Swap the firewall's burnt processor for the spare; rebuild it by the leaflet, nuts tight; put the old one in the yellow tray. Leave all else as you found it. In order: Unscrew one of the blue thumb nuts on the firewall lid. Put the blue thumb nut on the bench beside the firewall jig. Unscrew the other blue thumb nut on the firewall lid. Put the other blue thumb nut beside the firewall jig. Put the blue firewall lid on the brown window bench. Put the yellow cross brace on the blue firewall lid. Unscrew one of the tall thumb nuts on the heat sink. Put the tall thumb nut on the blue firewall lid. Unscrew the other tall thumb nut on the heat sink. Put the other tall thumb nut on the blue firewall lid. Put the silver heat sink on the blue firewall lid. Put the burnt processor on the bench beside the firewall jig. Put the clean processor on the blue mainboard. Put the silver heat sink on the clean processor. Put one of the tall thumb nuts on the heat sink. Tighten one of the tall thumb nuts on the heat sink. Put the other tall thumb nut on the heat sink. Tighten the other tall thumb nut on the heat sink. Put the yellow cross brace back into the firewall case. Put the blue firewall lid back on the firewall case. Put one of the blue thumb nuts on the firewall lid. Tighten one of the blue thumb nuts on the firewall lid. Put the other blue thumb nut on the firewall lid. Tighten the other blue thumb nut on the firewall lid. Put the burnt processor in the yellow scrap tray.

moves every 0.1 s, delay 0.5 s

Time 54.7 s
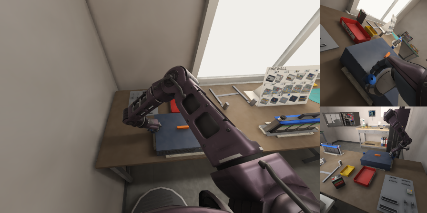C548 R491641331500600500596500530028t512519604i520560605m505560605r491534555l482533550e516552315 E488548

Rt501506499i500498499m500499499
R499500499500496500500t502513497i500497498m500498498r500500498l500500499
R499500499500477500500t502518495i499494498m500496497l501500498
R500499499501456500500i499493498m500494497r500500497e511490503
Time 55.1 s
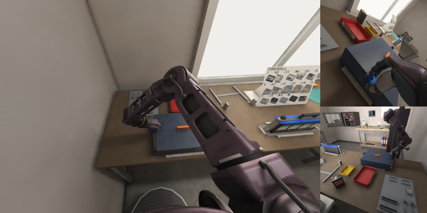C548 R491641331500600500595500530021t512521605i520555606m505555606r491534556l482533550e516552315 E488548

R500499499501446500500i499492498m500494498l501500498
R500500499500444500500r500500498l501500498e533499508
R500499499499445500500r500500498l500500498e551509510
R500499500500444500500t500514496r500500498l500500498e556513507
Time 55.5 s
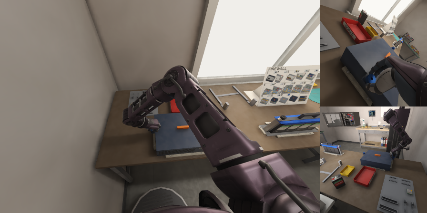C548 R491642331500600500591500542018t513523604i520554605m505554605r491534554l482533549e517551315 E488548

R500500499500444501500e558511503
R499499498500444501500r500500498l500501498e562512498
R499500499500444500500
R500500499500444500500
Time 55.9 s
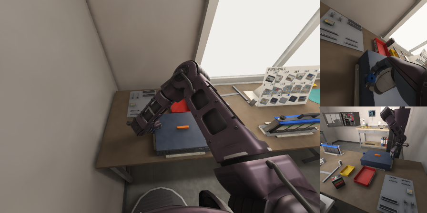C548 R491642330500600499534501594018t513524604i520555605m505554605r491533552l483533546e530551318 E488548

R500500499500445500500r500501499l500501499e537503492
R500500498500448501500e531510493
R500499499500467502500
R499499499500487501500t502513496i498491497m500492497r500501499l500501499
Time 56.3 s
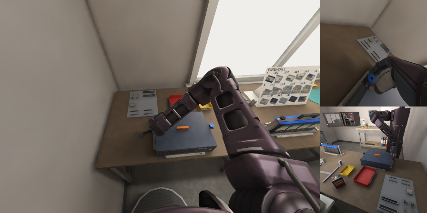C548 R491641330500600500454500589018t512524604i520555605m505554605r492533549l482534544e552553318 E488548

hold
hold
Rt501511497i499493498m500495498
R500500499500505500500t500504499i500498499m500498499
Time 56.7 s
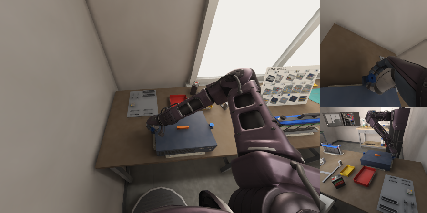C549 R491642330500600500408499540018t512524604i520555606m505554605r492534548l482535543e562553315 E488548

R499500498499524500500t500499500i500501500m500501500
R499500499499544500500t500497500i500503500m500503500
R500500499500554500500t501497500i500504500m500504500e501539496
R500499500501557499500
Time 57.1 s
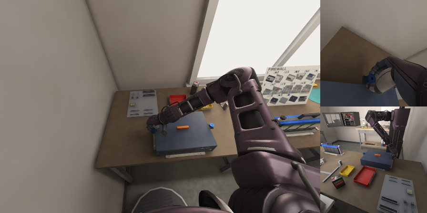C549 R491642330500600500408499538018t512524604i520555605m505554605r492535548l481535543e561553315 E488548

R499499500500557499500e468519506
R498500498500557500500i500501500m500501500r500500502l500499502e447492513
R498501498500557499500t501500500r500498503e425463515
R499499501501557498500r500499505l501498505e418453508
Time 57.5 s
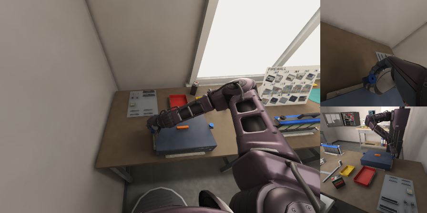C548 R491642330500600499439500579025t511521604i520558605m505558605r492535548l481535543e565565314 E488548

R501497502502558498500e429463499
R501497501502558499500r500500503
R501498500501557499500
R500499499500553499500t500499500r500500502l500500501
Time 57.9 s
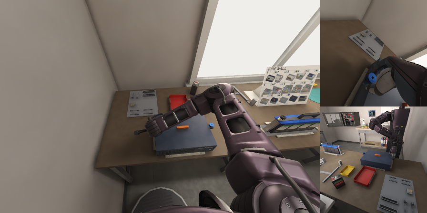C548 R491642330499600498514502599028t512519604i520560605m505560605r492534549l481535544e544563318 E488548

R498499499500534500500l500500501
Rl500500502e490497497
hold
hold
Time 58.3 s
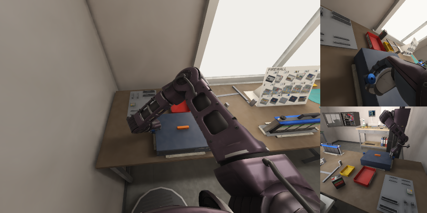C548 R492642331500600500582500557027t512520604i520560605m505560605r492533554l482533548e522553317 E488548

R500499499t500504500i500495500m500495500
hold
Rt500504500i500495500m500495500
Rt500499500i500495500m500495500
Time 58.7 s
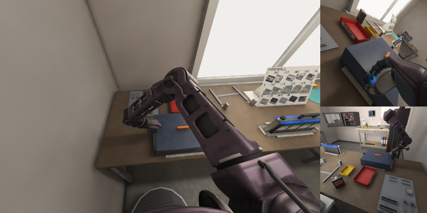C548 R491642330500600500596500529028t512519604i520560605m505560605r492534555l482533550e516553315 E488548

Ri500499500m500495500
R500500499500496499500t501505499i499499499m500499499
R499500499500479500500t501512498i499497499m500498498r500500498l500500498
R499499499500460500500t502515497i499495499m500496498e508489502
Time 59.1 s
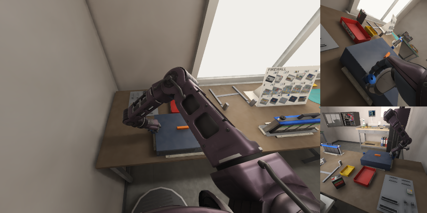C548 R491642330500600500595500530021t512521604i520555605m505555605r492534555l482533550e516553315 E488548

R500499499500451500500t501510498m500496499r500500497l501500498
R500500499500450500500t501510497i499494498m500495498l501501498e525495506
R500500499500449500500t500512497i499493498r500500498e545508510
R500500499500449501500t500513496i499492497m500494497r500500498l500500498e555516509
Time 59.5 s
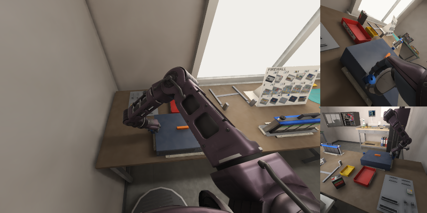C548 R491642331500600500591500541019t512522604i520554605m505554605r492534555l482533550e516552315 E488548

R500500499500450501500t499513496r500500498l500500498e555511505
R499500498500449500500r500500498e556513501
R499500498500449500500i499492498m500495498r500500498l500500498
R499499499500452501500
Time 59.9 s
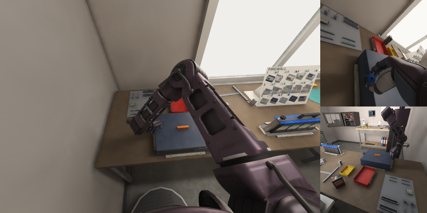C548 R492642331501600500540500591018t514523604i520555605m505553605r492534552l483534547e528549318 E488548

R499498499500470501500
R500498499500489500500m500493498r500501499l500501499
R499498499
R499497499500500500500
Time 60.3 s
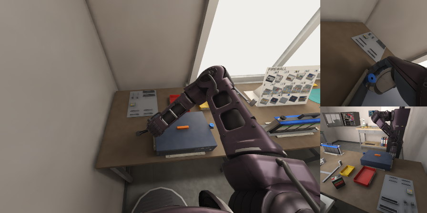C548 R491641330500600500468500595018t513524604i520555605m505554605r492534549l482534545e549553318 E488548

hold
R500499499m499493497r499501499
hold
hold
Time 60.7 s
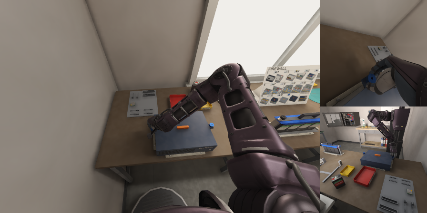C548 R491641330500600500444500583018t512524604i520554605m506554605r492534548l482534543e553551317 E488548

R502488499e510496498
R507477498500501500500e525496494
R524477496500504500500e544502488
R542485494500506500500e557511480
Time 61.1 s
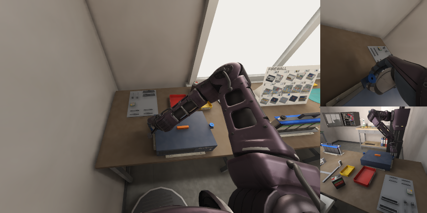C548 R491640330500600500444500583018t511524604i520554605m505554605r491535547l482535543e554551317 E488548

R553492494500508500500e564516472
R557499493500508500500e565522462
R556500494500508500500e558517458
R556500494500508500500e552509454
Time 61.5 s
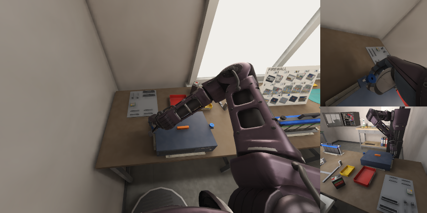C548 R496633330500600500446500584018t511523604i520554605m505554605r491535547l482535543e564550315 E488548

R556500494500508499500e545505452
R556500494500509499500
R556500493500509500500
R557500493500508500500t502513497r500501500
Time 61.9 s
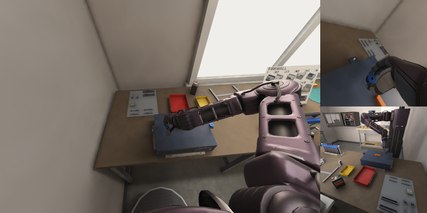C548 R519632328499600500456500590018t511523604i520554605m505554605r491535547l482535543e589557300 E488548

R556499494500508500500
R556499495500509499500
R557500495500509499500
R556501494500508500500
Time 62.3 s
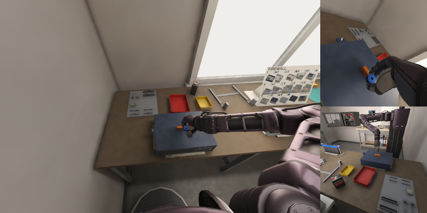C548 R543632325500600500468500595018t511523604i520554605m505554605r491535547l482535543e607558279 E488548

R556502494500508500500
R553506495500508499500
R539522497500506499500
R523540498500504499500
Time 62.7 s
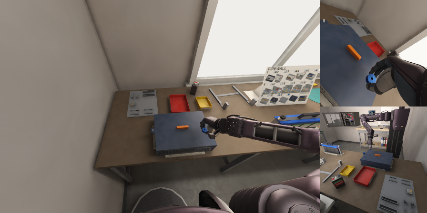C548 R567632323500600500479500598018t512523604i520554605m505553605r491536547l482535543e615558258 E488548

R509549500
R501549501
R499543500500500500500
R499535500e489506538
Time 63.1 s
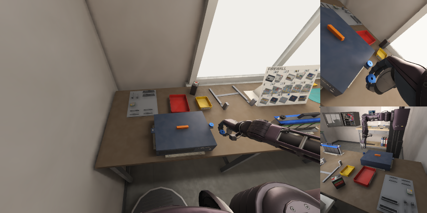C548 R588636321500600500490500599018t512523604i520554605m505553605r491536547l482535543e616557247 E488548

R498525499e491508524
R498516500
R498507500
hold
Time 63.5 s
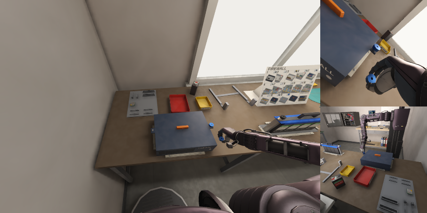C548 R591656321500600500491500600018t512523604i520554605m505553605r491536547l482535543e614560261 E488548

Rt502513496m500495498
hold
Rt502512496i499493498
Rt501505499i500497499m500498499
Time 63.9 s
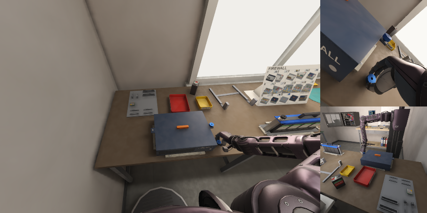C548 R591663321500600500491500600018t512523604i520554605m505553605r491536547l482535543e611562269 E488548

Rt500499500i500501500m500501500
R499500500500499500500t500498500i500503500m500503500
Rt500496500i500505500m500504500
Rt500489500i500512500m500512500r500499502l500499502
Rt501491500i500510500r500499503l500499503
